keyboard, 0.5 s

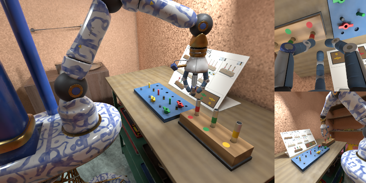R 220 289 546, 2 100 1, 39 -1 92, 25, tips 0 -21 146, 18 10 146, -18 10 146. Base. Camera 456, -3 45 89, 100 6 0

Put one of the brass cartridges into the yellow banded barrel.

> a16 f22 w29 i1 e17 l1
